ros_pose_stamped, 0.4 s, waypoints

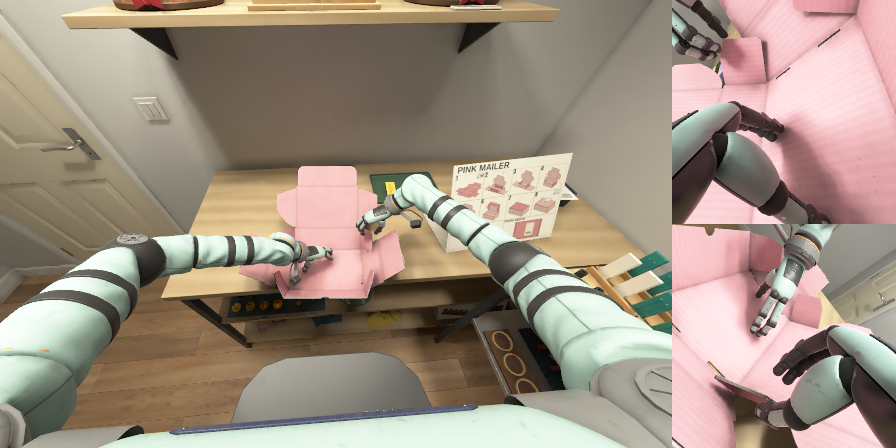R 516 -144 99, 5 5 -100, 2 100 5, 29, tips 13 18 105, 18 60 105, 3 61 105. L 457 31 13, 10 1 -100, -47 88 -3, 81, tips 12 11 102, 18 -89 104, 4 -89 106. Base. Head -4 49. Camera 71 -6 677, 64 -4 -77, -6 -100 0
right_pose: {position: {x: 0.5157, y: -0.1443, z: 0.0989}, orientation: {x: 0.008, y: 0.999, z: 0.025, w: 0.023}}
right_gripper: {position: 0.0294}
right_thumb: {thumb_x: 0.0127, thumb_y: 0.0182, thumb_z: 0.1046}
right_index: {index_x: 0.0176, index_y: 0.0600, index_z: 0.1053}
right_middle: {middle_x: 0.0035, middle_y: 0.0605, middle_z: 0.1052}
left_pose: {position: {x: 0.4569, y: 0.0306, z: 0.0127}, orientation: {x: -0.240, y: 0.970, z: -0.005, w: 0.048}}
left_gripper: {position: 0.0806}
left_thumb: {thumb_x: 0.0124, thumb_y: 0.0109, thumb_z: 0.1021}
left_index: {index_x: 0.0178, index_y: -0.0890, index_z: 0.1043}
left_middle: {middle_x: 0.0036, middle_y: -0.0894, middle_z: 0.1058}
base: {forward: 0.0000, left: 0.0000, turn_left: 0.000}
head: {pan: -0.062, tilt: 0.862}

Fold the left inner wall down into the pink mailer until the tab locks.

right_pose: {position: {x: 0.5195, y: -0.1436, z: 0.0716}, orientation: {x: 0.009, y: 0.999, z: 0.027, w: 0.028}}
right_gripper: {position: 0.0186}
right_thumb: {thumb_x: 0.0128, thumb_y: 0.0219, thumb_z: 0.1046}
right_index: {index_x: 0.0176, index_y: 0.0569, index_z: 0.1053}
right_middle: {middle_x: 0.0035, middle_y: 0.0567, middle_z: 0.1052}
left_pose: {position: {x: 0.4555, y: 0.0337, z: 0.0005}, orientation: {x: -0.236, y: 0.971, z: -0.002, w: 0.045}}
left_gripper: {position: 0.0734}
left_thumb: {thumb_x: 0.0060, thumb_y: 0.0033, thumb_z: 0.1029}
left_index: {index_x: 0.0182, index_y: -0.0890, index_z: 0.1043}
left_middle: {middle_x: 0.0056, middle_y: -0.0804, middle_z: 0.1068}
base: {forward: 0.0001, left: -0.0002, turn_left: 0.000}
head: {pan: -0.060, tilt: 0.862}
